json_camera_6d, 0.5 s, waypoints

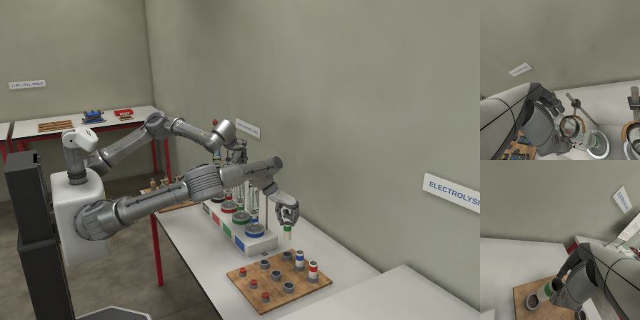R 191 247 1464, 5 94 34, 95 6 -31, 15, tips 15 27 134, 17 69 136, 7 47 74, -11 44 66. L -3 40 1632, 0 93 36, -41 32 -85, 51, tips 13 -16 134, 26 -82 136, 7 -84 136, -11 -46 63. Base. Camera 924, -2 -94 -35
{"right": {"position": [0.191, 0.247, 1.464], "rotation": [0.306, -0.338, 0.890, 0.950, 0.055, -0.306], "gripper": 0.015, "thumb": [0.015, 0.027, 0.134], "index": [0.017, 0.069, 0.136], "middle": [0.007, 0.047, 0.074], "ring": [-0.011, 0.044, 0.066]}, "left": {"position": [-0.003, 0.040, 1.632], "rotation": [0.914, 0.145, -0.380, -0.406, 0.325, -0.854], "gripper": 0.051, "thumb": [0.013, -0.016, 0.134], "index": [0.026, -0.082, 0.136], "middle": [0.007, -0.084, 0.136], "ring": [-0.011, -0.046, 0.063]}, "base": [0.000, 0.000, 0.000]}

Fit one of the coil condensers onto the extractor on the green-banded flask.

{"right": {"position": [0.154, 0.108, 1.452], "rotation": [0.344, -0.332, 0.878, 0.938, 0.089, -0.334], "gripper": 0.000, "thumb": [0.015, 0.033, 0.133], "index": [0.017, 0.064, 0.135], "middle": [0.007, 0.047, 0.074], "ring": [-0.011, 0.044, 0.066]}, "left": {"position": [-0.129, 0.016, 1.689], "rotation": [0.706, 0.240, -0.666, -0.708, 0.253, -0.659], "gripper": 0.062, "thumb": [0.012, -0.012, 0.134], "index": [0.026, -0.089, 0.136], "middle": [0.007, -0.089, 0.135], "ring": [-0.011, -0.043, 0.071]}, "base": [0.000, 0.000, 0.000]}
